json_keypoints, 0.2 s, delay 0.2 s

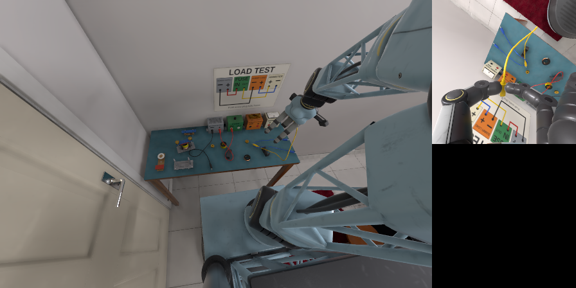R 438 -230 1153, 36 -21 -91, -40 85 -35, 4, tips 0 -16 158, 30 126 156, 0 11 160, -30 126 156. Camera 12 194 1666, 55 -8 -83, -15 -99 0
{"arm": {"points": [395.4, -204.7, 1261.9, 442.9, -240.2, 1156.9, 433.3, -219.9, 1148.4], "thumb": [0.0, -16.1, 158.2], "index": [30.3, 126.1, 155.7], "middle": [0.0, 11.2, 159.9], "ring": [-30.3, 125.7, 155.8]}}

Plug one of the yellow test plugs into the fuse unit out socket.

{"arm": {"points": [452.7, -136.2, 1218.4, 506.2, -160.6, 1113.4, 500.7, -142.1, 1108.2], "thumb": [0.0, -0.6, 148.5], "index": [30.3, 125.4, 155.9], "middle": [0.0, -12.2, 144.0], "ring": [-30.3, 126.0, 155.5]}}
